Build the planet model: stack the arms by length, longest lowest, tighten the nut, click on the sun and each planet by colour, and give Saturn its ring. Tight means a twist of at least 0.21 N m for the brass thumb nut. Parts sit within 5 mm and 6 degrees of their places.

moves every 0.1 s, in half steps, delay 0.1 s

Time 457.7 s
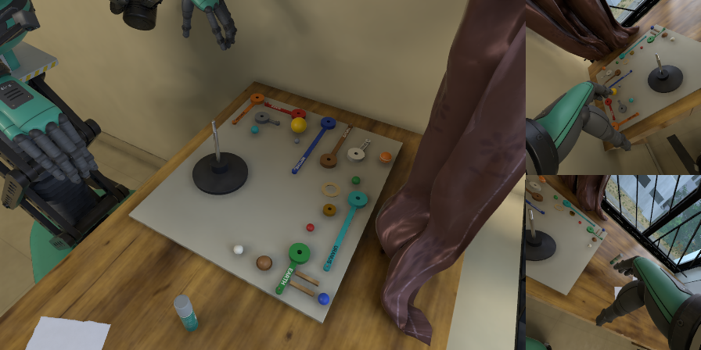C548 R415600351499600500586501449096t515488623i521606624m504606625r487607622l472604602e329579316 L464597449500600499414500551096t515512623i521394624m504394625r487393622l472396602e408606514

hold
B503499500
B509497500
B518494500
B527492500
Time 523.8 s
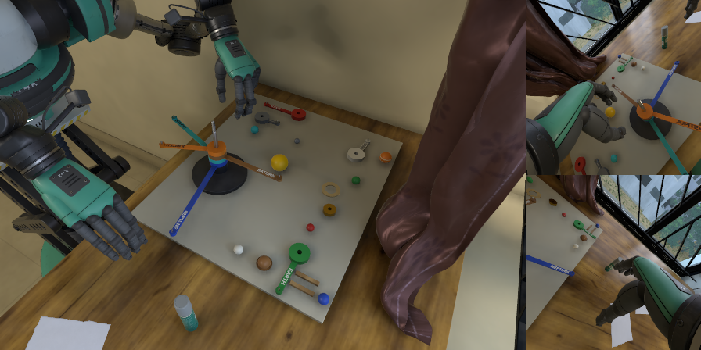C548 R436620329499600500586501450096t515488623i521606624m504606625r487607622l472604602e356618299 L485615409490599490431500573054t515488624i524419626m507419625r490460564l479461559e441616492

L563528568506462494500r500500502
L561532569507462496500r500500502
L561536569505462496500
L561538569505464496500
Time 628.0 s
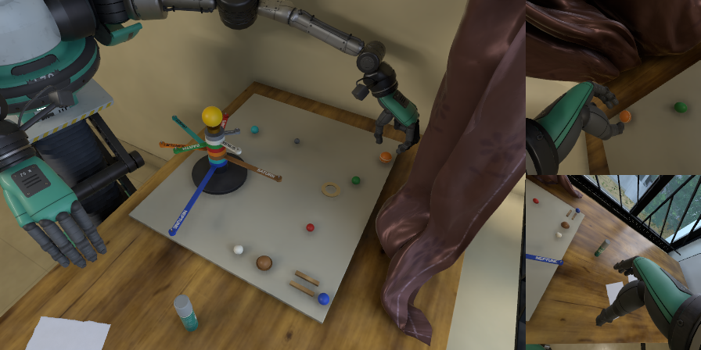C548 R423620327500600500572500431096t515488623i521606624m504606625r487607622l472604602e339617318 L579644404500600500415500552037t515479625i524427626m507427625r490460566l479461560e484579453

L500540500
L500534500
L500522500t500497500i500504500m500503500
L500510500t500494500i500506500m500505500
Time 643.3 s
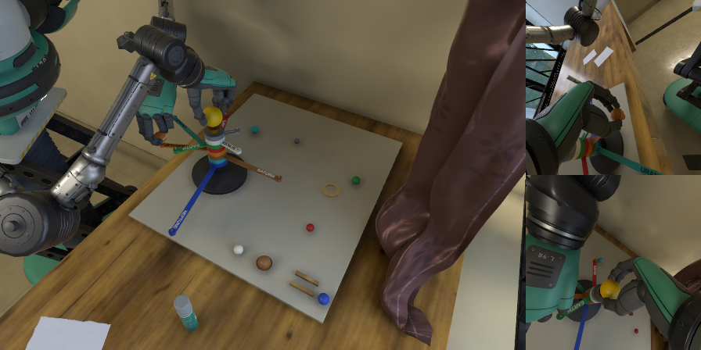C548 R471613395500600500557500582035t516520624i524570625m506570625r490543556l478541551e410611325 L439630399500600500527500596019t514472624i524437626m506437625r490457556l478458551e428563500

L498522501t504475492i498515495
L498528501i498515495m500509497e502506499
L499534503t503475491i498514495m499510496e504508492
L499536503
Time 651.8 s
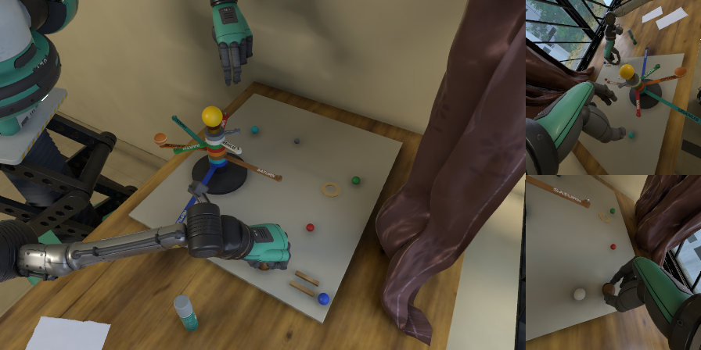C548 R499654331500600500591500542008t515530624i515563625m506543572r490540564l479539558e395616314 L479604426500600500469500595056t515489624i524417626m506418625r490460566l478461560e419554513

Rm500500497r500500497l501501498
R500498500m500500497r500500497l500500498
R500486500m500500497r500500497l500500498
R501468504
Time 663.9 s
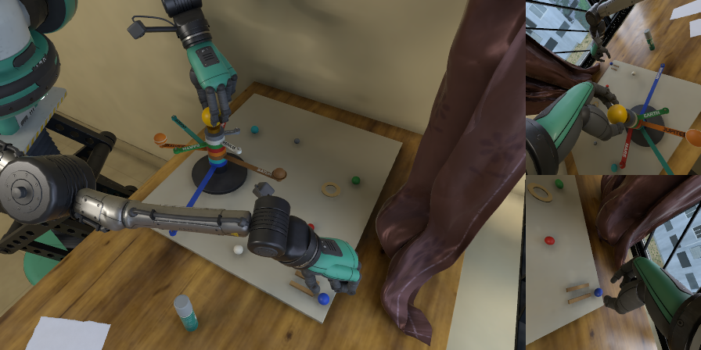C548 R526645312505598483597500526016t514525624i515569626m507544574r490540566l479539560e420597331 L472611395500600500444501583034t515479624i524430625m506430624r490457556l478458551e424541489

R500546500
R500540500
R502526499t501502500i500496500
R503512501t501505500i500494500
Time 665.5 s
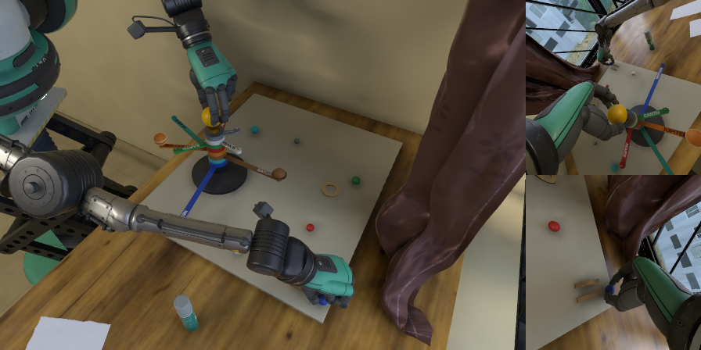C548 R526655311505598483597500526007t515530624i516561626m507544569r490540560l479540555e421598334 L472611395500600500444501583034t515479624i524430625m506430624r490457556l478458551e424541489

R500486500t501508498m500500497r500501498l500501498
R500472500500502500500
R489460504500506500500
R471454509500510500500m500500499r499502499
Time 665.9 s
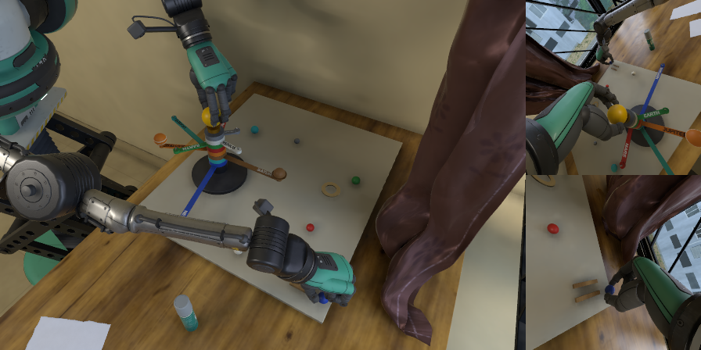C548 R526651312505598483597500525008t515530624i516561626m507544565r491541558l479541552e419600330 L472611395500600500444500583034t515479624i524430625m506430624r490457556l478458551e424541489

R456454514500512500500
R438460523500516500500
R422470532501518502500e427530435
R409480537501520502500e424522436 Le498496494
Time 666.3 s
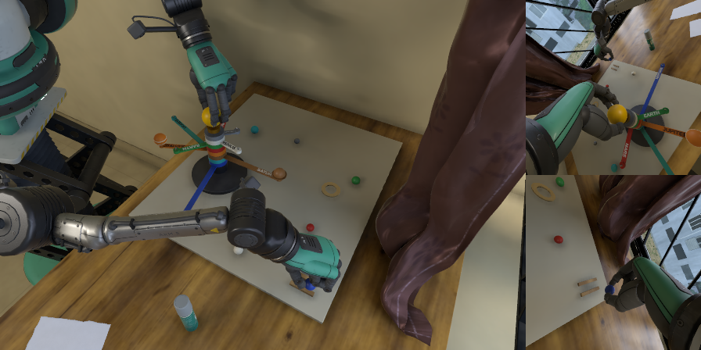C548 R515642316503598482599499515008t515530624i516561626m507544565r490542557l479541552e405608317 L472611395500600500444500583034t515479624i524430625m506430624r490457556l478458551e424542489

R403486538501522502500
R401486539503522501500
R400488542503522501500
R402490541501522502500
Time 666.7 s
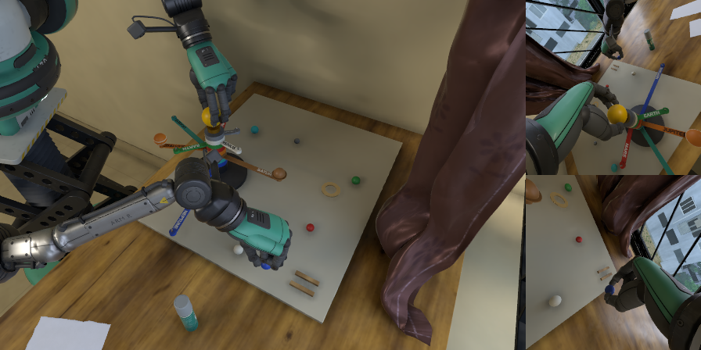C548 R494639325501598482600499501008t515530624i516561626m507544565r490542557l479541552e390610307 L472611395500600500444501583034t515479624i524430625m506430624r490457556l478458551e423541488

R401492539501522502500
R401494539501522502500
R402496541501522502500
R406496540501522502500
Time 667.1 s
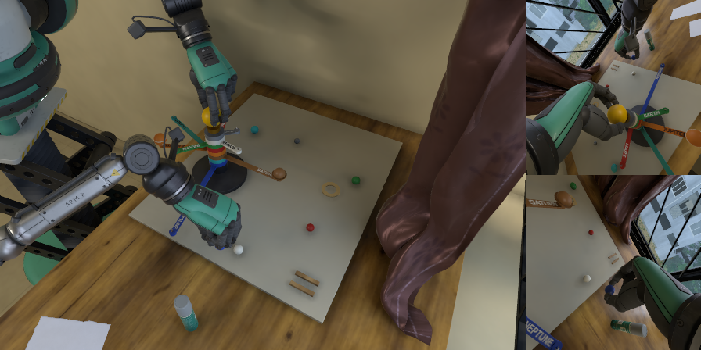C548 R473638334498598482599499485008t515530624i516561626m507544565r490542557l479541552e379608301 L472611395500600500444501583034t515479624i524430625m506430624r490457556l478458551e423541488

R413496535501520502500e470482484
R433498527501516502500
R457498517501510502500
R480500508
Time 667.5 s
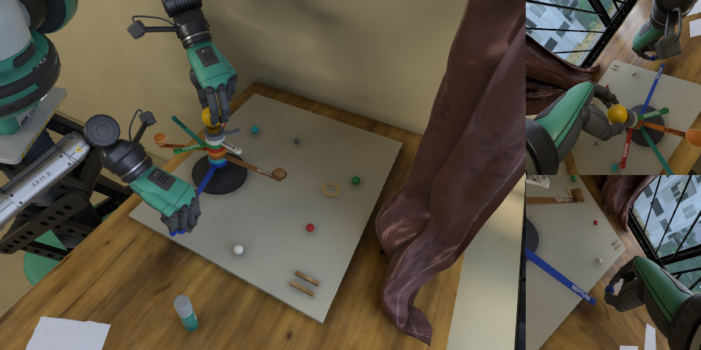C548 R457637341496598483596499473008t515530624i516561626m507544565r490542557l479541552e373605298 L472611395500600500444501583034t515479624i524430625m506430624r490457556l478458551e423541488

hold
hold
Rt502508498i500493498
hold
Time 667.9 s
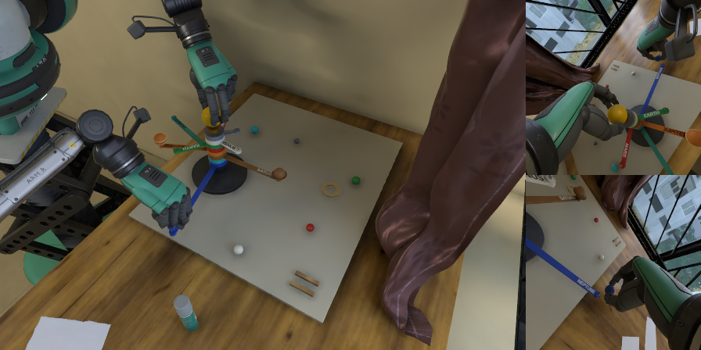C548 R455637342495598483596500472008t515530624i516561626m507544565r490542557l479541552e373605298 L472611395500600500444501583034t515479624i524430625m506430624r490457556l478458551e423541488

hold
hold
hold
hold
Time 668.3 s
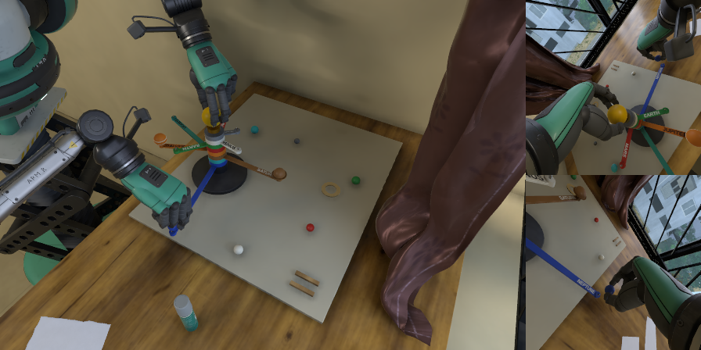C548 R455637342495598483596500472008t516530624i515561626m507544565r490542557l479541552e373605298 L472611395500600500444501583034t515479624i524430625m506430624r490457556l478458551e423541488

R492506507
R485510513
R488514510 Lm499507498
R495514504
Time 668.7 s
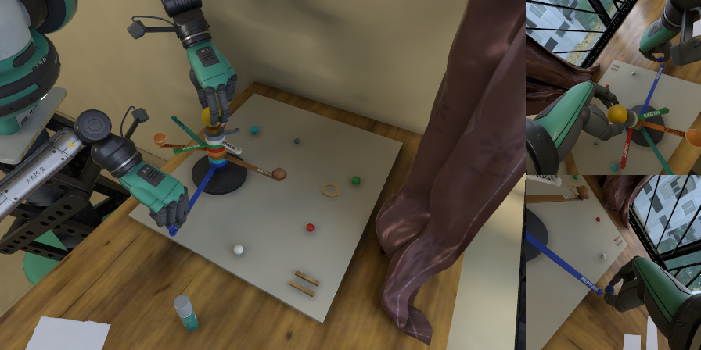C548 R453639344495598483596500472008t516530624i515561626m507544565r490542557l479541552e373606298 L472611395500600500444501583034t515479624i524430625m506430624r490457556l478458551e423541488

R500512500
R500508500
R500508500
R500506500
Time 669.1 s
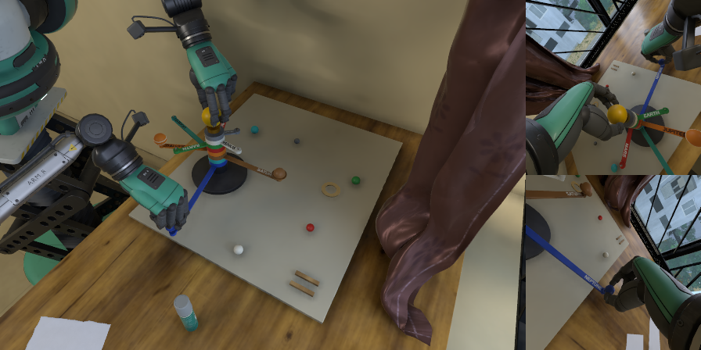C548 R453641344495598483596500472008t516530624i515561626m507544565r490542557l479541552e372606298 L472611395500600500444501583034t515479624i524430625m505430624r490457556l478458551e423541488

R501504497
hold
hold
hold
R500502500t500514496i502487496 Lt503478495
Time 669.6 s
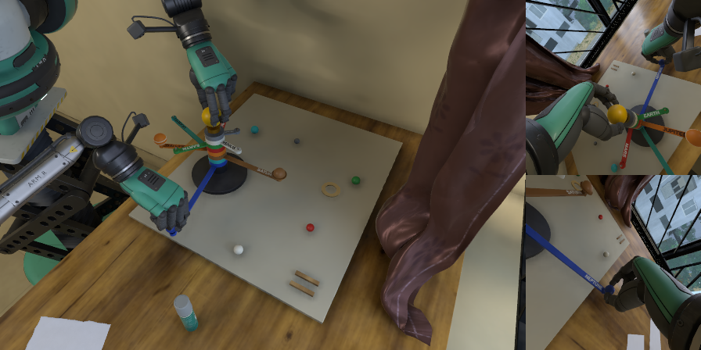C548 R453641344495598483596500472008t516530624i515561626m507544565r490542557l479541552e372606298 L472611395500600500444501583034t515479624i524430625m505430624r490457556l478458551e423541488

R502504499t501522492i504480492
R502504499t501524491i504477490m500501499
R502504499t502524491i504476490r500501499l500501499
R500508500m500500499
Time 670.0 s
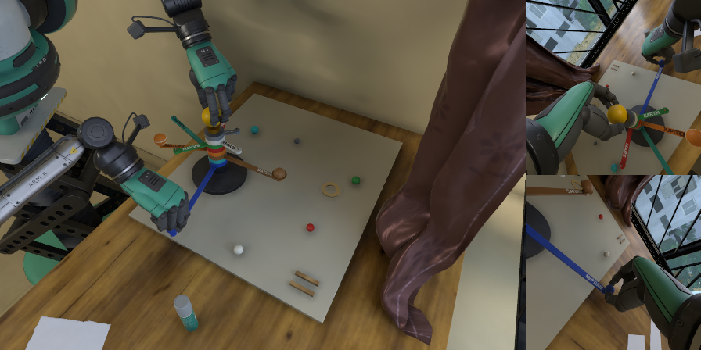C548 R453642344495598483596500472006t515531624i516560625m507545564r490543557l478541552e372606298 L472611395500600500444501583034t515479624i524430625m505430624r490457556l478458551e423541488

R500514500m500500499
R500516500i504477491r500500499
R499516498
R501514497
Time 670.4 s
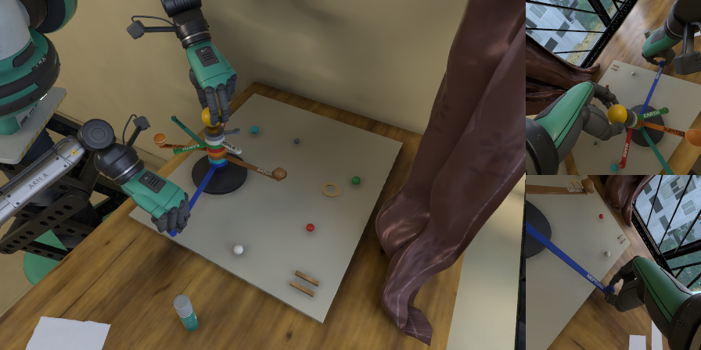C548 R453643344496598483596499472006t515532624i517561626m507545563r490543556l478542551e372606298 L472611395501600500444501583033t515479624i524430625m505430624r490457556l478458551e423540488

hold
hold
R500508500t505523492i501477490
R500500500
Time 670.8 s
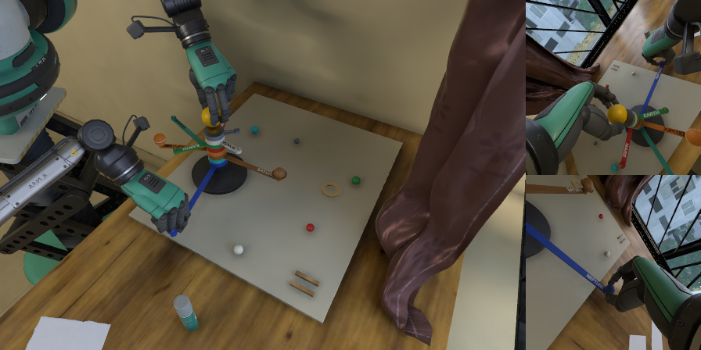C548 R453643344496598483596499472006t514532624i519560626m507545563r490543556l478542551e371606298 L472611395501600500444501583034t515479624i524430625m505430624r490457556l478458551e423541488

R500498500
R501496502
R501496502t506524491i499476489
hold
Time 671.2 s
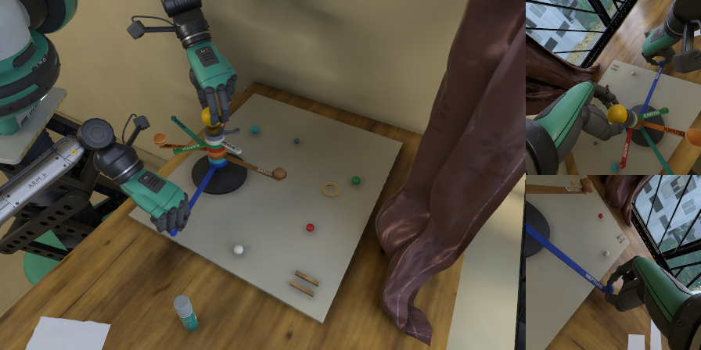C548 R453642344495598483596500472006t515532624i520560626m507545563r490543556l478542551e372606298 L472611395500600500444500583034t515479624i524430625m505430624r490457556l478458551e423540488

hold
Rt507524491i503478491
hold
hold
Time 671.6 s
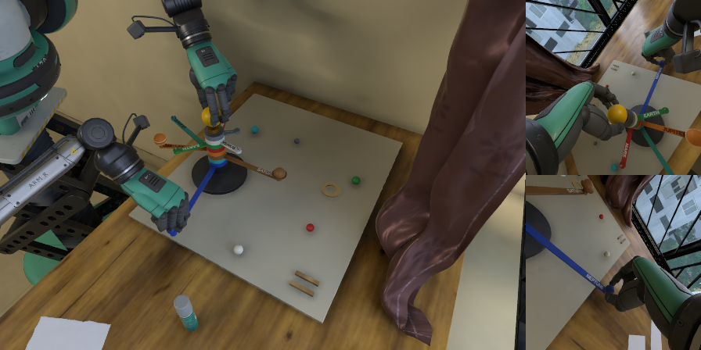C548 R453642344495598483596500472006t516532624i516560625m507545563r490543556l478542551e372606298 L472611395500600500444500583034t515479624i524430625m505430624r490457556l478458551e423540488

L501506502t502484496i499509498m501505499
L501504502t501494499i500503500m500502500
L500502500t500501500i500499500m500499500
Lt500501500i500499500
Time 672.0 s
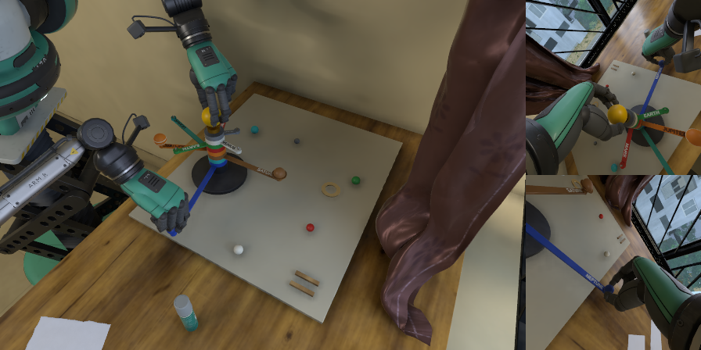C548 R453642344495598483596500472006t518532624i516560626m507545563r490543556l478542551e372606298 L472611395500600500444500583036t515480624i524429626m505430625r490457556l478458551e423541488

L498498501t500501500i500498500m500498500
L499490503t500502500i500497500m500497500
L501470502t500505500i500493500m500494500r500501501l500501501
L500452500m500494500r500501502l500500503
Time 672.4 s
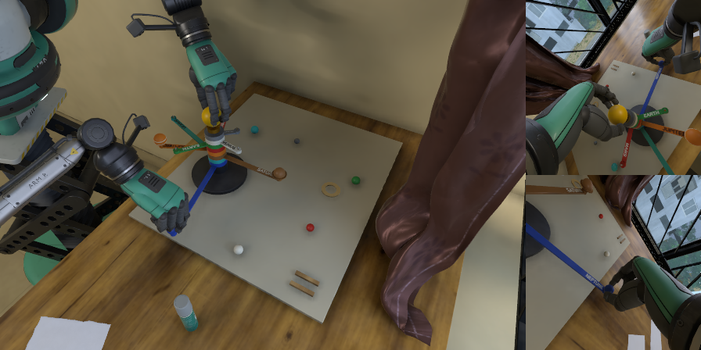C548 R453642344495598483596500472006t518532624i516560626m507545563r490543556l478542551e372606298 L472608395500600500444500583043t515483624i524425626m505426625r490457556l478459551e423540489

Rt502523491 L500454500r500502506l500501504
L500468500m501497501r500501504l501503504
L500484500r501503504l501502505
L501494502r501502503
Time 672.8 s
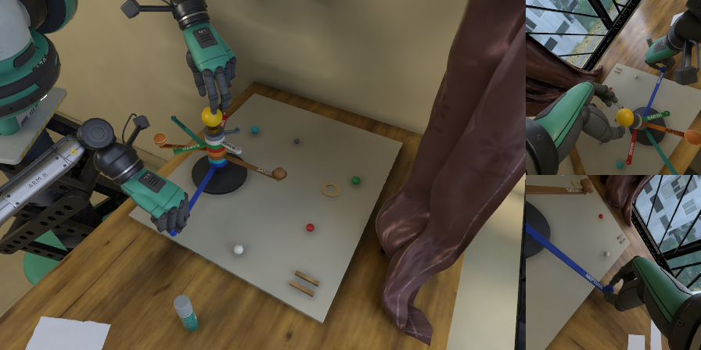C548 R453642344495598483596500472006t518532624i516560626m507545563r490543556l478542551e372606298 L472601395500600500444500583050t515486624i524421626m506421625r490460561l478461557e422539490

Lr500501503
Ll501500502
hold
Lt501502501i499496501m499505498r500499501
Lt500510501i496487501m499521487r500499501
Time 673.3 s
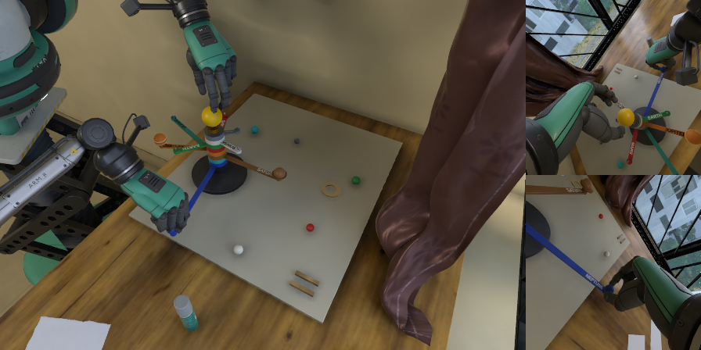C548 R453642344495598483596500472006t518532624i516560626m507545563r490543556l478542551e372606298 L472601395500600500444500583051t515487624i524420626m506422625r490461565l479461560e422539490

Lt500519500i494479499m499533468r500499501
Lt500522498i494479497m500527459
Rt501523491i504477490 Li495487497m501513469
Lt500508498m501503482
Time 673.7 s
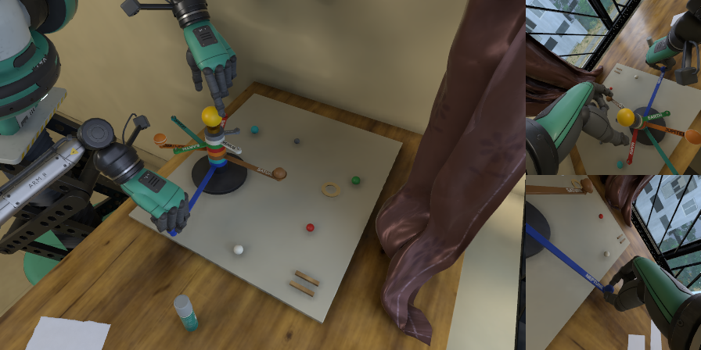C548 R453642344495598483596500472006t518532624i516560626m507545563r490543556l478542551e372606298 L472601395500600500444500583068t515509624i517396624m506456583r490460566l479461560e422539490

Lm501501492
hold
Lm500500498
hold
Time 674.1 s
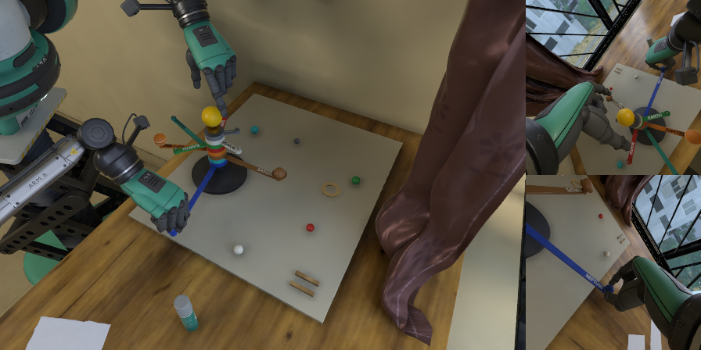C548 R453642343495598483596500472006t517532624i517560626m507545563r490543556l478542551e372606298 L472601395500600500444500583071t515512623i515395624m506457575r490460566l479461560e422539490

Rt501512497i501488496 L504506507500502500500t500489502i499512502
R501500502t501500500i500499500 L510516518500508500500t500483502i499517502
R501502502t500499500i500501500 L520532538500516500500t500484501i500516501
Rt500499500i500501500 L528548558500526500500t500489500i500511500e514554544
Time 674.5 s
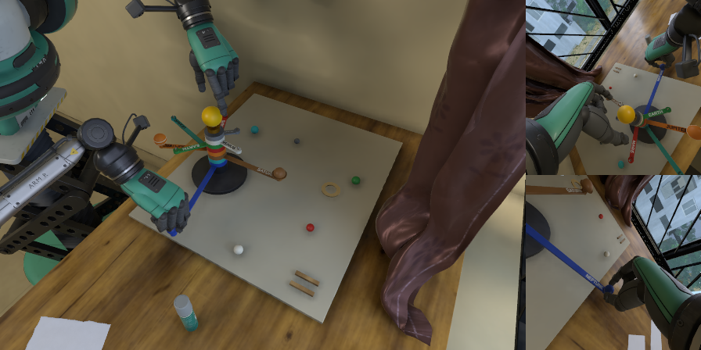C548 R453642344495598483596500472009t517530624i517562626m507545563r490543556l478542551e372606298 L474604399500600500449500586048t515497625i515411626m506457574r490460566l479461560e423543493

R500494500t500499500i500502500 L536560570500532500500t500489500i500511500
R500478500t500498500i500502500 L540566574500534500500t500486500i500512500
R506456498502502499500t500496499i500505499m500500501r500500501l500500501 L538568574500536500500t500488500i500512500
R515436495504504499500t499490500i499510500m500499505r500498504l501498503 L537568572500536500500t500491500i500505500
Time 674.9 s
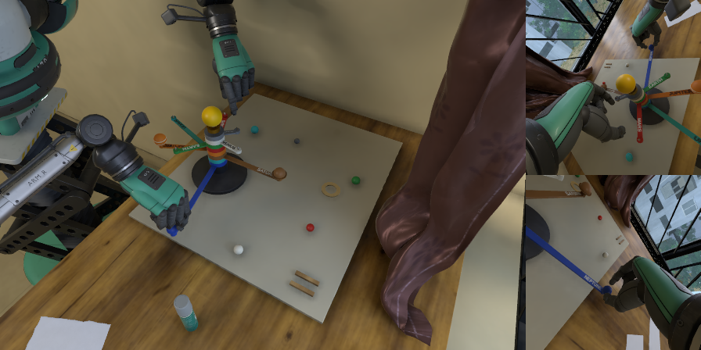C548 R453638344495599484596500471012t517528624i517565626m507545563r490543556l478542551e373606298 L482618414500600500471500596026t515482625i515425626m506457574r490460566l479461560e426559503

R539434490510506497500t499486500i499514500m500498507r500499503l500499503 L536568570500534500500t500497500i500506500e507566515
R568450483513508496500t499486501i499514500m499499507r500498506l500498505 L536570570500534500500t500498500i500504500e506558505
R586468480515508495500m499500506l500500503 L535572567500534500500t501500500i500502500
R588478479517508495500t499496500r500500504l500500503 L531572559500534500500t501493499i501507499m500500499r500500499l500500499
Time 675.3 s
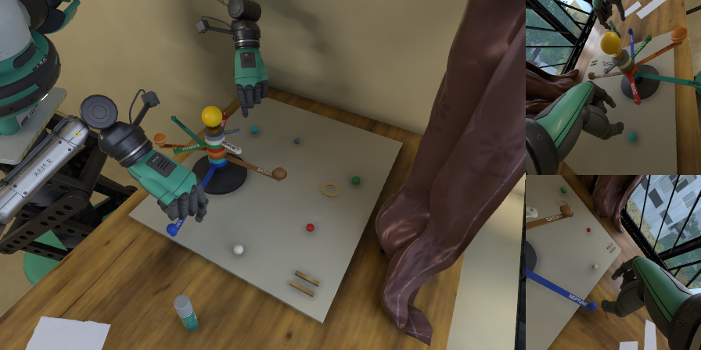C548 R466627341497600492594500466035t516512625i515581626m506543572r490540563l478540557e382608302 L490632428500600500496500600020t515478625i515430626m506457574r490460566l479461560e428573504

R571486484513508496500r500500502 L522564543500528500500t500498500i500501500m500499500r500500501
R543488491509506495500m500500501r500500502 L512546526501520497500t500495499i500505499m500499500r499500500
R520492496l501500501 L505526511501512497500t500501500i500498500m500500501r500500501
Rr500500501 Lt500501500i500498500
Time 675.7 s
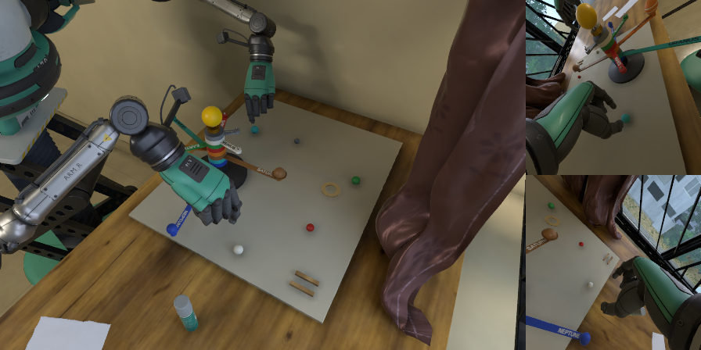C548 R477624339500600500593500463036t515511624i515582626m506543574r490540565l478540558e388610306 L493643435500600500511500599014t515474624i515434625m506456574r490460566l479461559e429581500

Rr500500501
Rl500499501 L500498500
R500500500
hold
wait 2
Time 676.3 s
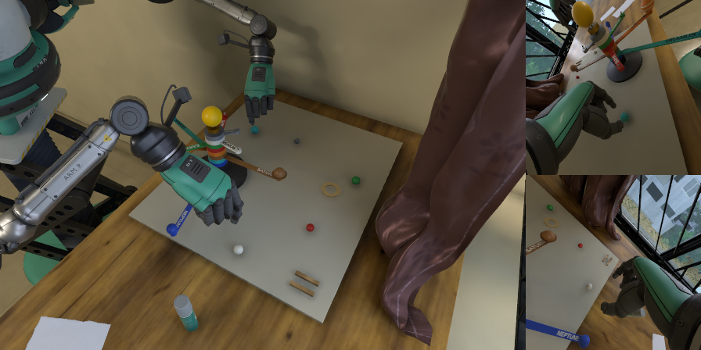C548 R477624338500600500593500463036t515511624i515582626m506543574r490540566l478539559e388610306 L493643435500600500512500599017t515475624i515431625m506456574r490460566l479461559e429581500

L502512499
L503526497
L501538497e503514489
L500540500e503514489
L500532500
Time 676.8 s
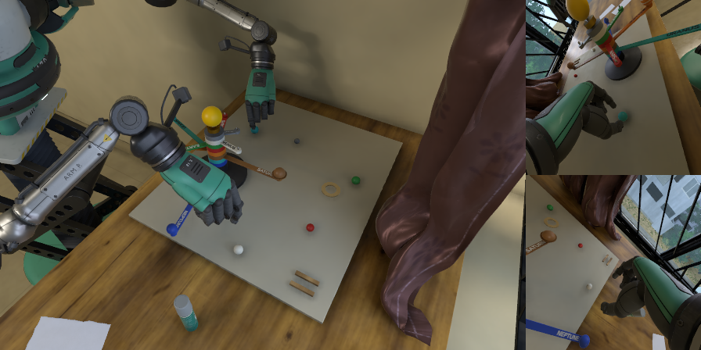C548 R477624338500600500593500463036t515511624i515582626m506543574r490540566l478539559e388610306 L494649434500600500512500599017t515475624i515431625m506456574r490460566l479461559e430584498

L500522500t500498500i500502500
L498512501t500496500i500504500
Lt500496500
L500500500t500496500i500504500
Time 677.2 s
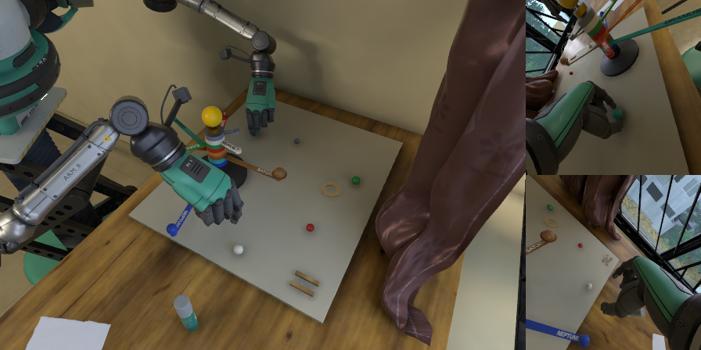C548 R477624338500600500593500463036t515511624i515582626m506543574r490540566l478539559e388610306 L494653435500600500511500599013t515473624i516434625m506457574r490460566l479461559e430585498

Lt500496500i500504500
Li500504500
Lt500498499i500503499r500500499
Lt500494498i500506498m500500497r500500497l500499498
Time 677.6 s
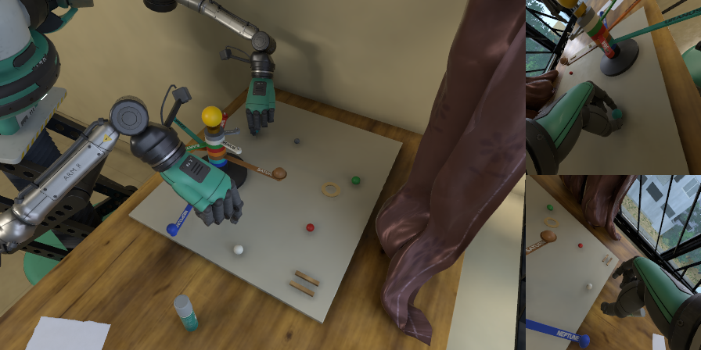C548 R477624338500600500593500463036t515511624i515582626m506543574r490540566l478539559e388610306 L494653435500600500511500599009t515471625i515436626m506457574r490460566l479461559e430585497

Li501506498l501500497
Lt500493498i501506498m500500497r500500497l501500497
Lm500500497r500500497l501500498
Lm500500497r500500497l500500498
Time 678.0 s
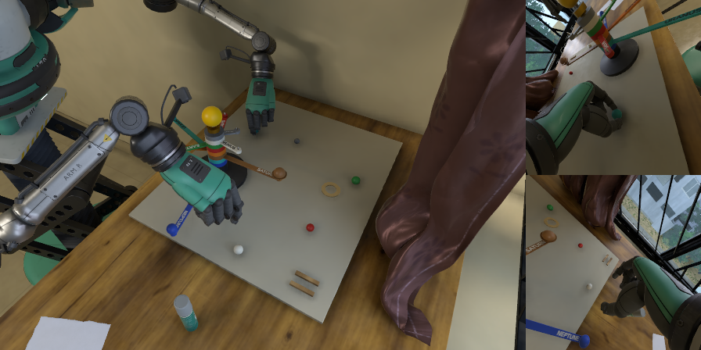C548 R477624338500600500593500463036t515511624i515582626m506543574r490540566l478539559e388610306 L494653435500600500511500599008t515470624i516437625m506456571r490460562l479461556e430585497

Lm500500497r500500497l500500498
hold
Lm500500497r500499498l500499498
hold
hold
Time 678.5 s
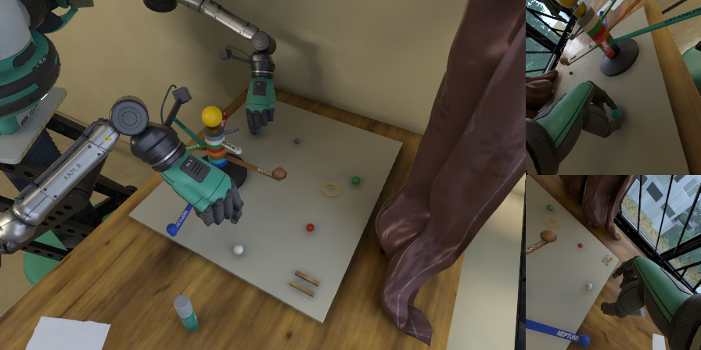C548 R477624338500600500593500463036t515511624i515582626m506543574r490540566l478539559e388610306 L494653435500600500511500599008t515470624i516437625m507456566r491459559l479460553e430585497

L500484500m500499498r499499499l500499499
L498464501501502502500
L496432499500512500500
L489408499500524500500e506458498
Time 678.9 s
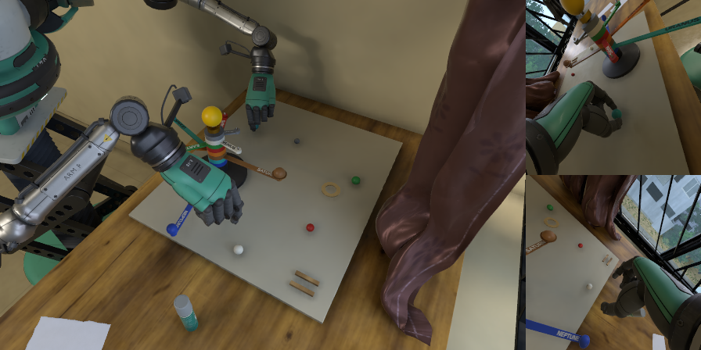C548 R477624338500600500593500463036t515511624i515582626m506543574r490540566l478539559e388610306 L494646435500600500515500599009t515470624i516437625m507455564r490459558l478459552e430582498

L472396498500532500500e502450506
L451400496501536502500e493452517
L428414497501536502500e487460531
L411432496499536503500e481468539
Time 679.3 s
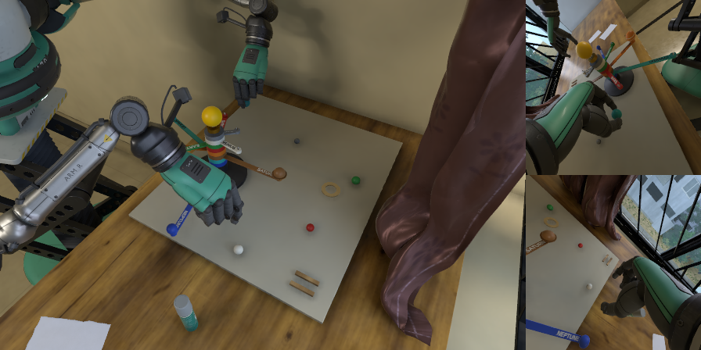C548 R477624338500600500593500463036t515511624i515582626m506543574r490540566l478539559e388610306 L484626434501600500539500592009t515470624i515437625m507455564r490459558l478459552e429572502

L396456497499538503500e476476545
L388474495501538502500
L383494494501538502500
L387510493499538503500e482502531
